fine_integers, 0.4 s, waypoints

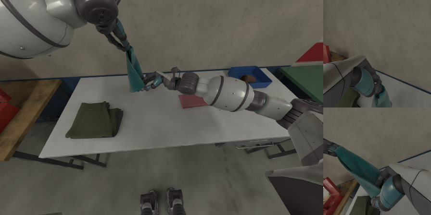R 618 49 1064, -10 92 -37, 99 5 -12, 35, tips 21 30 153, 30 86 155, 6 86 154. L 670 105 1260, 36 -31 -88, -70 -71 -4, 0, tips 20 -45 154, 30 -63 155, 5 -58 153. Base. Head -6 54. Camera 157 -7 1485, 58 -6 -81, -10 -100 0
61751,4903,106432,-14763,-14300,-8611,3502,2125,3043,15295,3008,8577,15475,559,8592,15424,66991,10459,125999,26875,-11198,6981,0,1978,-4534,15378,2980,-6345,15516,493,-5786,15285,0,0,0,-996,9508

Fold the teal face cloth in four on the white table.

61722,4846,106528,-14763,-14301,-8611,3477,2086,3066,15329,3005,8597,15479,558,8619,15447,67063,10469,126062,26817,-11301,6956,0,2635,-8601,13515,2850,-3638,14231,667,-4979,14787,0,29,-1,-973,9491
